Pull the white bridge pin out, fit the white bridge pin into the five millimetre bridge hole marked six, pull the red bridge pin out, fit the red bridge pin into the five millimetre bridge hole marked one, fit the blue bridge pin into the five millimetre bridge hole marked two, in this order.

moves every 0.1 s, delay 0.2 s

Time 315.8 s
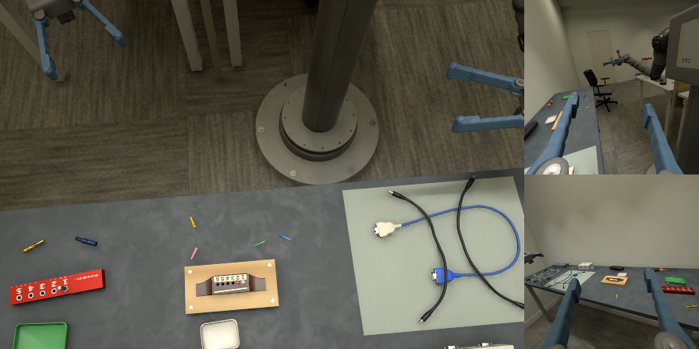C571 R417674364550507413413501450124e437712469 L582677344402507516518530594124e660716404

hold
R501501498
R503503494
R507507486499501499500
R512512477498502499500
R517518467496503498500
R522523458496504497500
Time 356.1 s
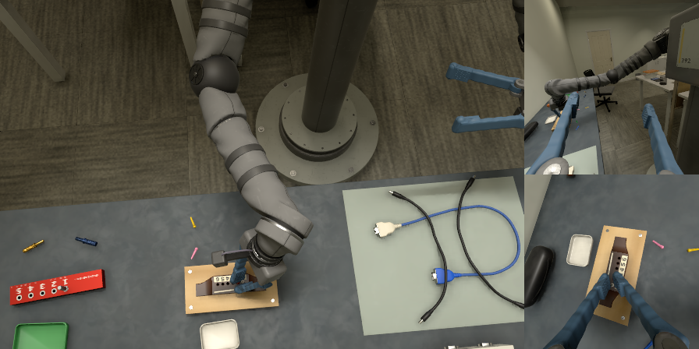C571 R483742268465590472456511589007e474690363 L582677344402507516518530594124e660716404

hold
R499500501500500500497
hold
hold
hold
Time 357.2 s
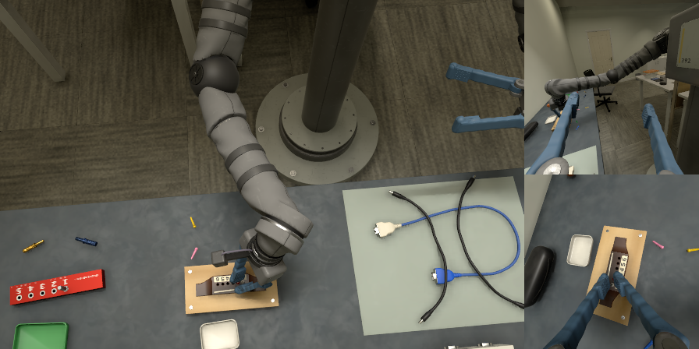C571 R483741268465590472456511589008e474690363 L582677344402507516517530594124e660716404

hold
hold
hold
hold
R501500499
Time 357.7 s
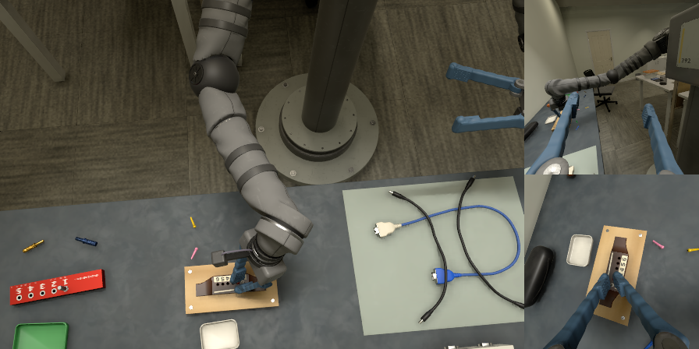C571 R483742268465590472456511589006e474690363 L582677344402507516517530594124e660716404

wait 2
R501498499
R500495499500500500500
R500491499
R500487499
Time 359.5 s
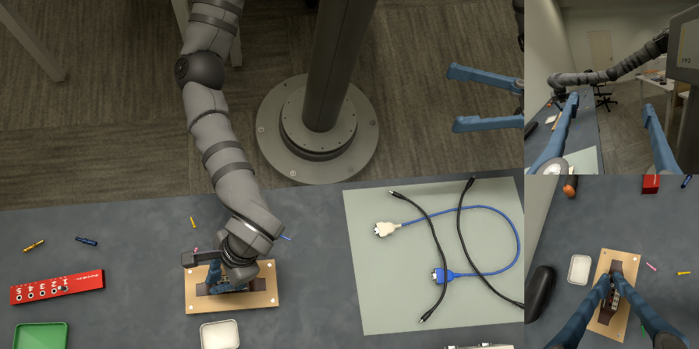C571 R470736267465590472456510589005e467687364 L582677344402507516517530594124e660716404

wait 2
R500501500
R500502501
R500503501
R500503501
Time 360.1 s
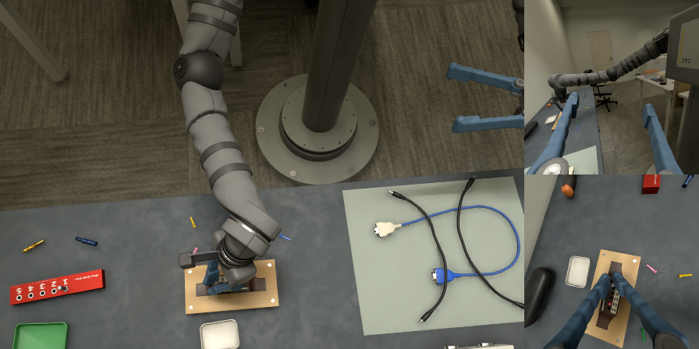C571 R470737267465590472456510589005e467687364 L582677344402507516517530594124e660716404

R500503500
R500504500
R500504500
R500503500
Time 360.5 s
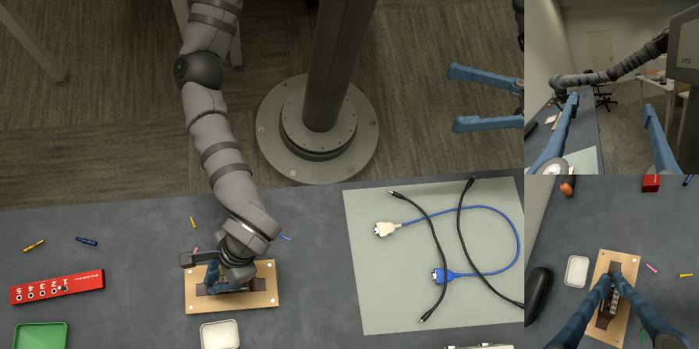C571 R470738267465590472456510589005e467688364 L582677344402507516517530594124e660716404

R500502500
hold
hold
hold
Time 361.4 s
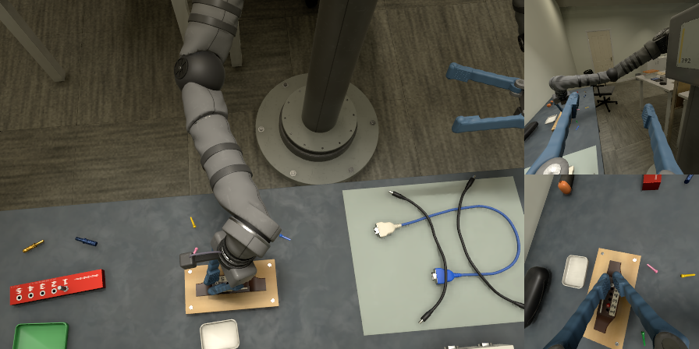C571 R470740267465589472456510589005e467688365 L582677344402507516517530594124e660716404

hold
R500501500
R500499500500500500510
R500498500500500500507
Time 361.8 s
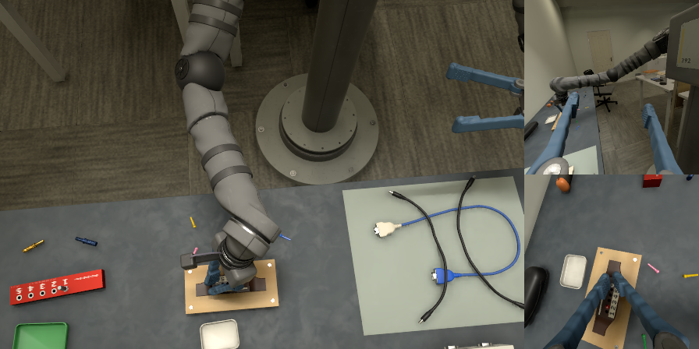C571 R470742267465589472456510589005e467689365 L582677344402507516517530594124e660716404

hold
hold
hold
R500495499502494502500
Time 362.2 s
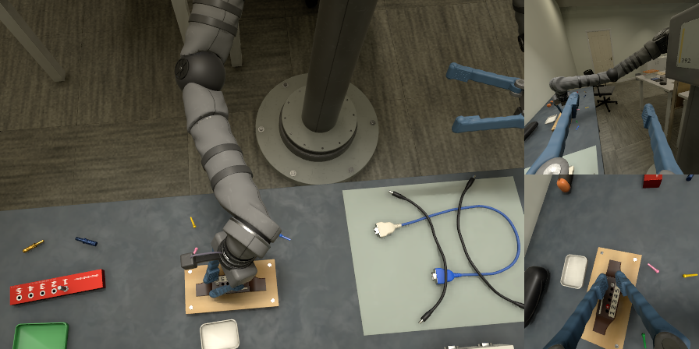C571 R470741267465589472456510589016e467689365 L582677344402507516517530594124e660716404

R500491498504488505500
R500487497505483507500
R500487497505483507500
R500490498504488505500
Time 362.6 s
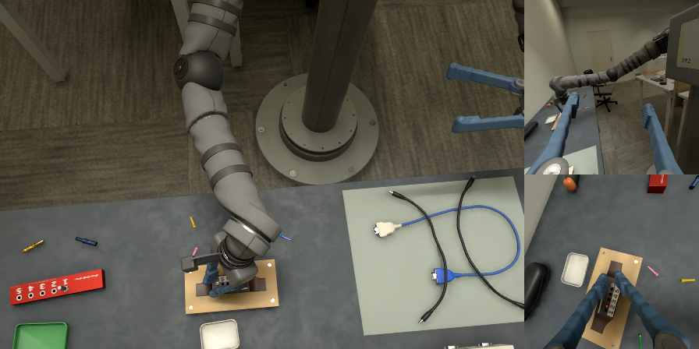C571 R470739267464589471446505584013e466688364 L582677344402507516517530594124e660716404

hold
hold
R500500500500499500487
hold
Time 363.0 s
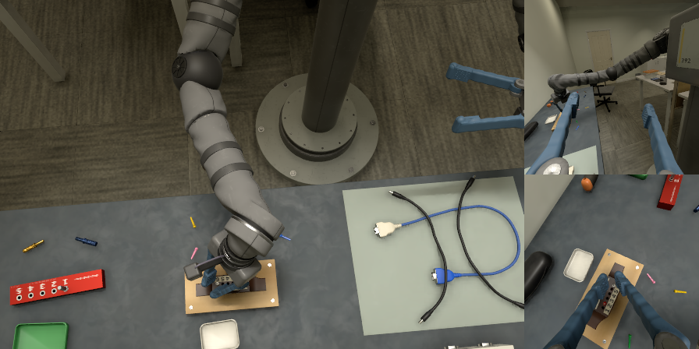C571 R470736266463588471437500578013e466686364 L582677344402507516517530594124e660716404

hold
hold
hold
R499502500
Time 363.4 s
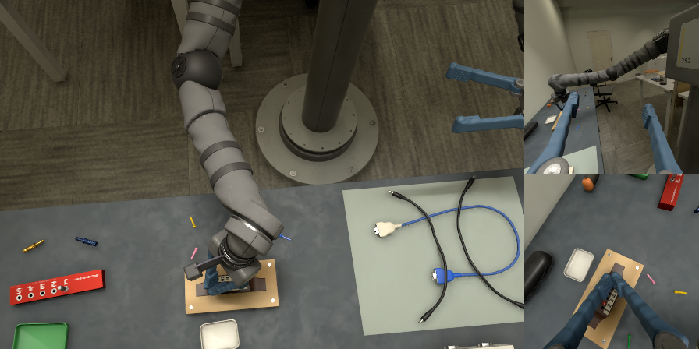C571 R470736266464588470437500577000e466686364 L582677344402507516517530594124e660716404

R499504500
R500507500
R500508500
R500510500
R500510500
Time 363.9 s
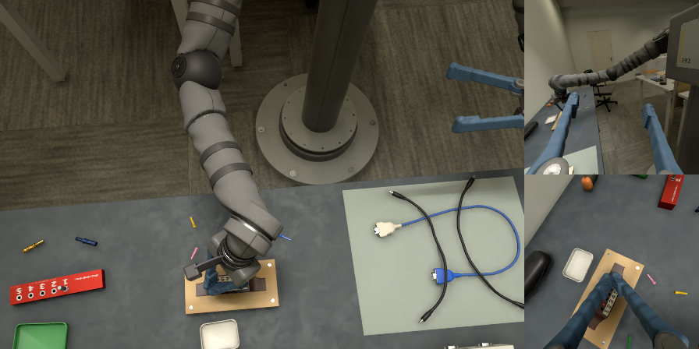C571 R470738266464588470437500577000e466687364 L582677344402507516517530594124e660716404

R501512500
R501514501
R500514501
R500512501
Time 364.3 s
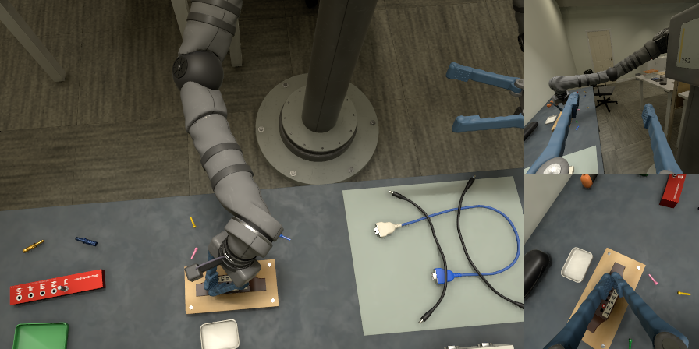C571 R470740266463588470437500577000e466687364 L582677344402507516517530594124e660716404

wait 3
R500507501
R500502500
R500495499499498500500
R501489498498495500500
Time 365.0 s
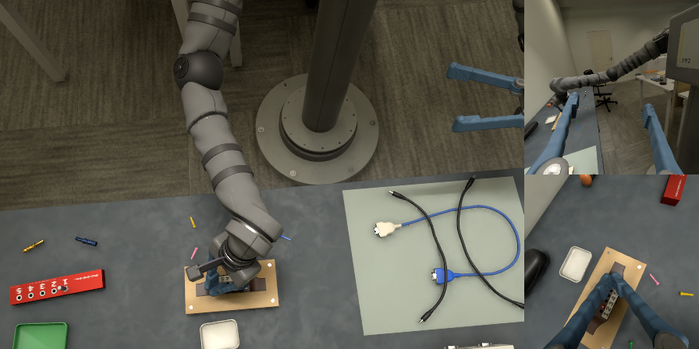C571 R470741266463588470437500577000e466688364 L582677344402507516517530594124e660716404

R501486494495490500500
R501489491493485499540
R501494489491481500540
R501496488490479500540
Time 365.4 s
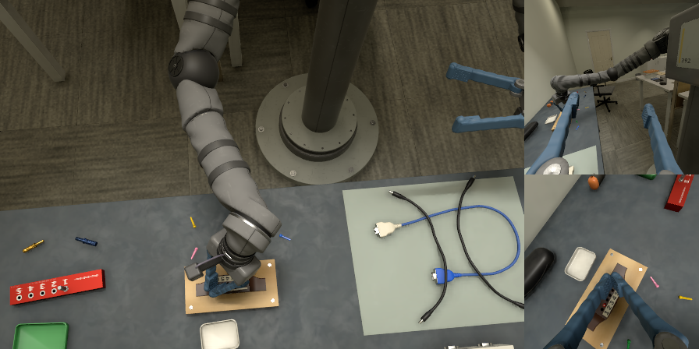C571 R470738265466587465431502572000e464688365 L582677344402507516517530594124e660716404

R502497488489479501540
R502497488489479501540
R502498488488479502540
R502497488488479503540
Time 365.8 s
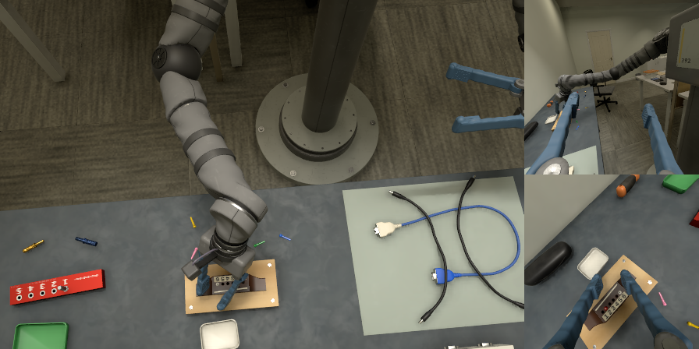C571 R470736261476582448416509553047e455689371 L582677344402507516517530594124e660716404

R502497489487480503533
R502497489486481504500
R501497489486481504500
R502498489486481504500
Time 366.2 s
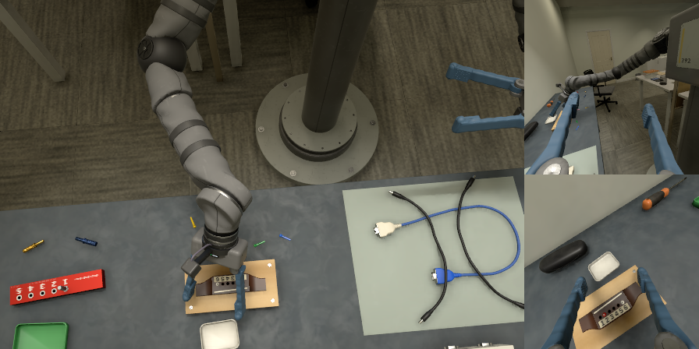C571 R471735257487573432405511530100e447690377 L582677344402507516517530594124e660716404

R502497489485481505500
R502498490484482506500
R502498490484483506500
R501497491485485505500
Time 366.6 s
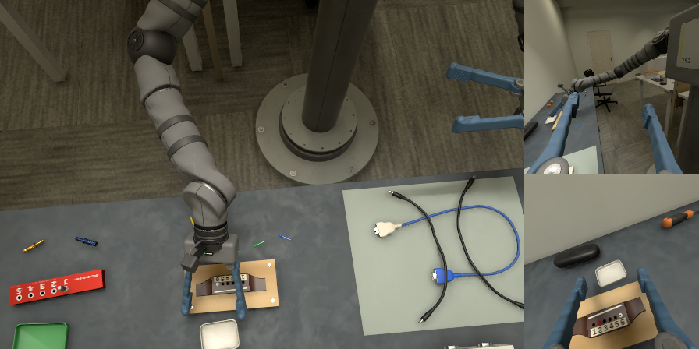C571 R472735253500560420401508506100e441691382 L582677344402507516517530594124e660716404

R501498493488488504500
R501498495491492503500
R500499497495495502500
hold
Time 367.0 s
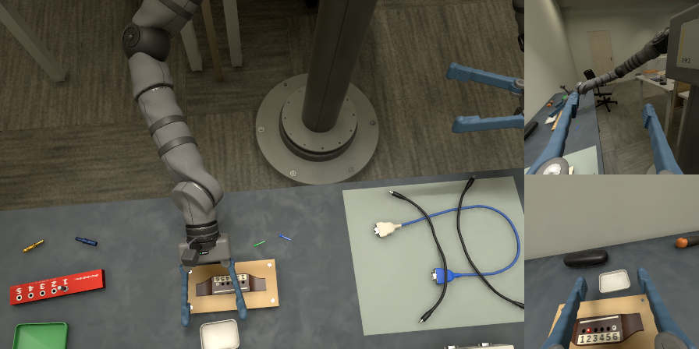C571 R472734250511546412401501489100e438691385 L582677344402507516517530594124e660716404

hold
hold
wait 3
R501504498
R501510495
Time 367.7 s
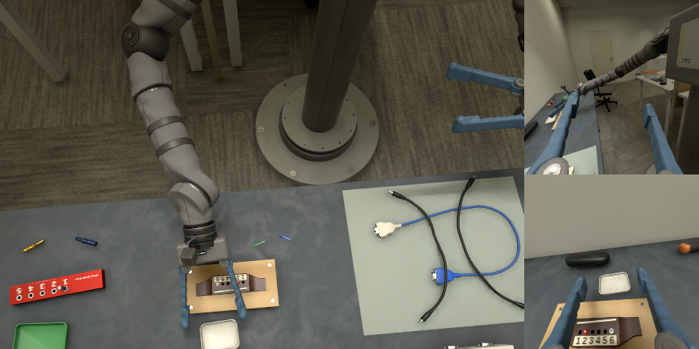C571 R472734249513544411401500485100e438691385 L582677344402507516517530594124e660716404

R502519490
R502526487
R502528489
R501525492
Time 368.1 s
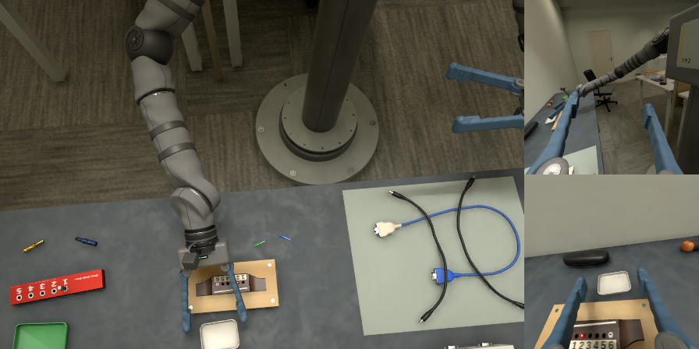C571 R472738247513544411401500485100e440692384 L582677344402507516517530594124e660716404

R500518496
R500512498
R501506499
hold
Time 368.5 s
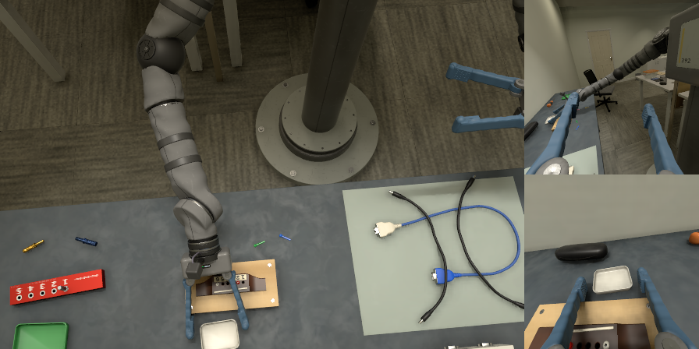C571 R473746244513544411401500485100e446694380 L582677344402507516518530594124e660716404

hold
R500501500500500500460
R500501500500500500460
R500501500500500500460
R500501500500500500460
R499501499500500500460
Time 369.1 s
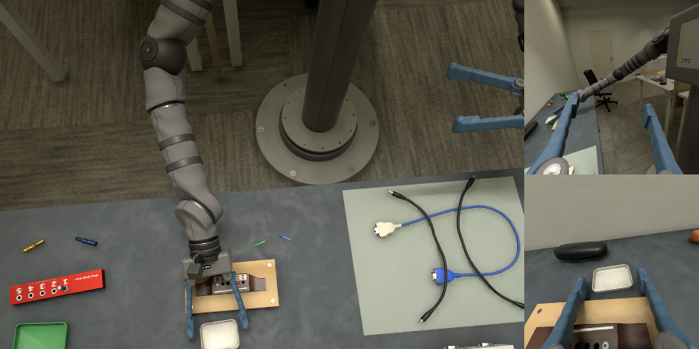C571 R473747244513544411401500485097e446695380 L582677344402507516517530594124e660716404

R499501500500500500490
R499501500500500500490
R500501500500500500490
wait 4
R500498500
R500495500
R500488500501501499500
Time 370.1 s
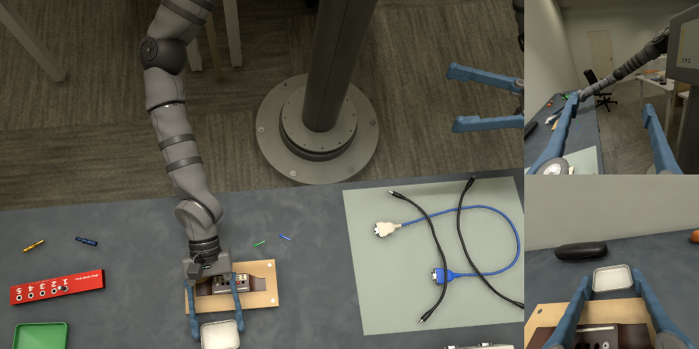C571 R473747244513544411401500485078e446694380 L582677344402507516517530594124e660716404

R500481500501501497500
R500476502502503493500
R502474505503506487500
R503475509505510479500
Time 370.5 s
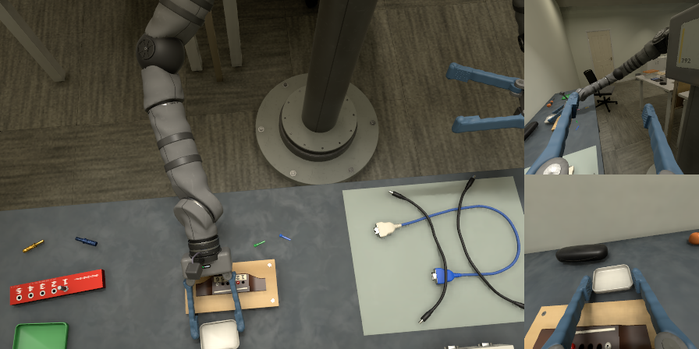C571 R473743244513544411401501486078e445693381 L582677344402507516517530594124e660716404

R504478511506513471500e493508513
R505481513508516465500e496512514
R505484514509518461500e498515515
R505484515509519460500e499515514
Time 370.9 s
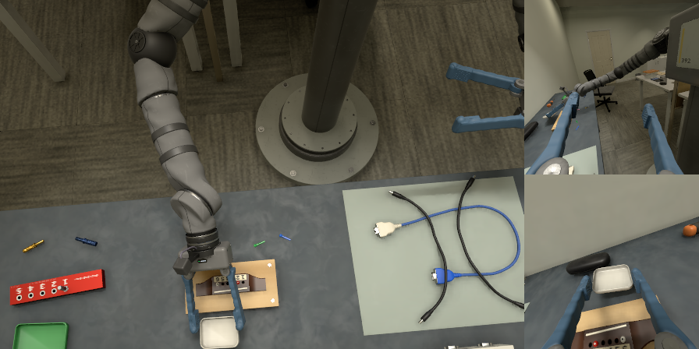C571 R474735247514545412403523497078e441692383 L582677344402507516517530594124e660716404

R505484515509520459500e500515514
R505484515509520459500
R505485515509520459500
R505487515509520459500
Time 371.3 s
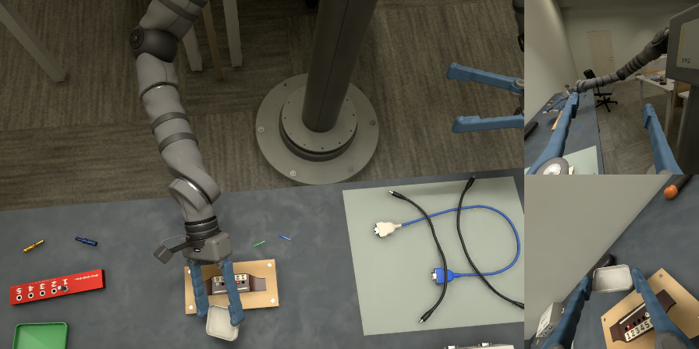C571 R475729252516547413426564521078e440698388 L582677344402507516517530594124e660716404

R505489516509520459500
R505493516509520460500
R506497515510521460500e515524514
R505503515510521460500e521527514
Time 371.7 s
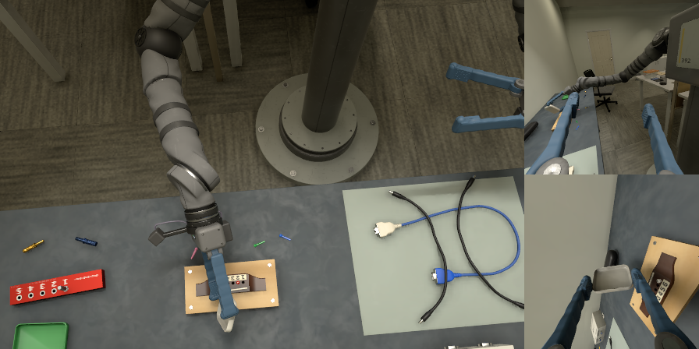C571 R477724257519547414473587541078e442703393 L582677344402507516517530594124e660716404

R505506515510522460500e524528514
R504509515510522461500e526528515
R505510515510523461500
R505510515510523461500
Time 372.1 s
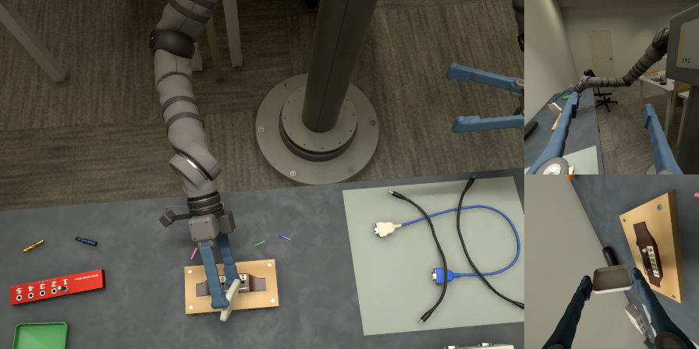C571 R479724263521547414526582551078e447712398 L582677344402507516517530594124e660716404

R505510515510523461500
R504510514510522461500
R504509514510521463500
R504509512509519467500
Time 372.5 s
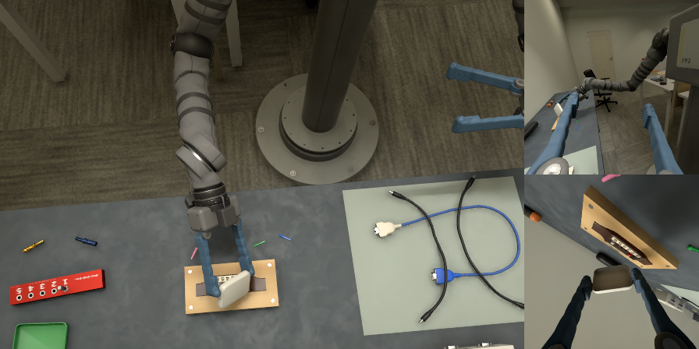C571 R481728268520548414572552545078e458721403 L582677344402507516517530594124e660716404

R504506510507516473500
R503506508505512480500e524510506
R501503505503508487500e517507504
R500502503502504493500
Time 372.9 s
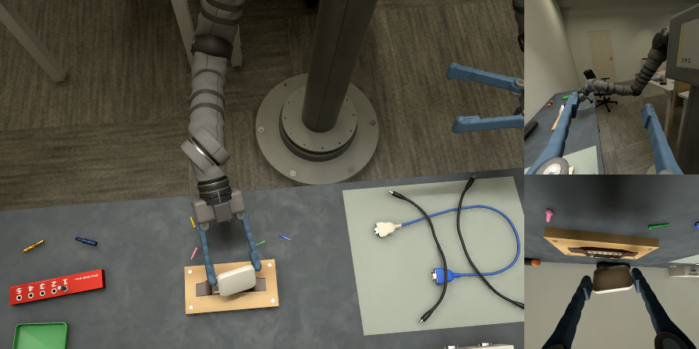C571 R483731272520548415595513529078e468727407 L582677344402507516517530594124e660716404

hold
R500500500
hold
hold
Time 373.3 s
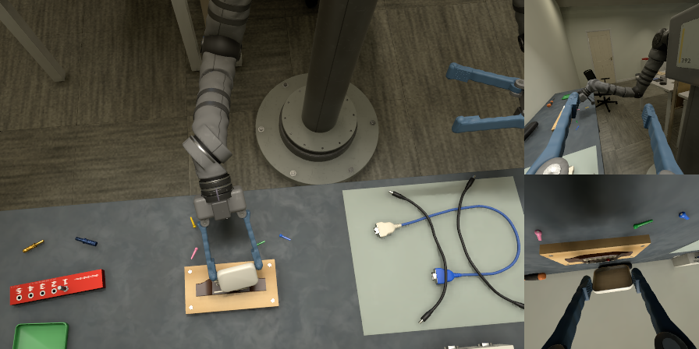C571 R483731274520548415597500522078e472729408 L582677344402507516517530594124e660716404

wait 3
R500503500
R500506499
R501510499
R501511499
R501510500
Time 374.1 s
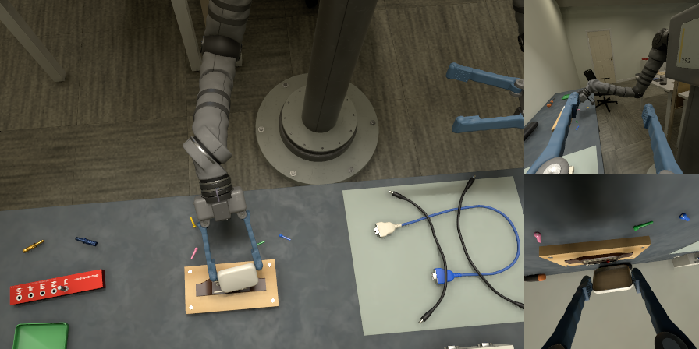C571 R483733273520548415597500523078e472729408 L582677344402507516517530594124e660716404

R500508501
R500505502
R499505503
R499506504
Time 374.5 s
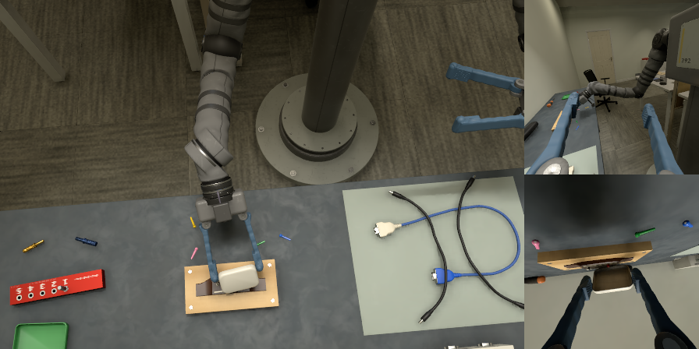C571 R483735273519547414597501523078e473729409 L582677344402507516517530594124e660716404

R499507505
R499508506
R498509507
R498508507
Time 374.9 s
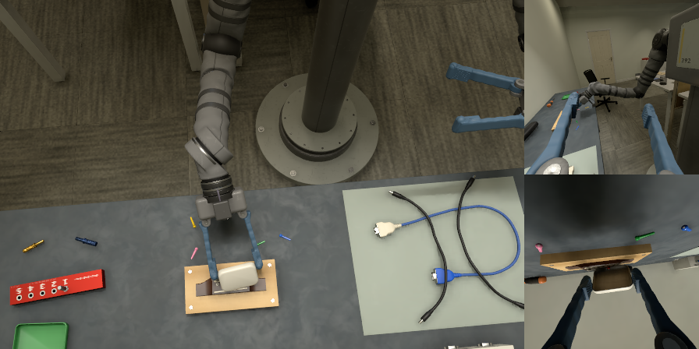C571 R483736275519547414597501522079e472730410 L582677344402507516517530594124e660716404

R498506507
R499504506
hold
R499501504
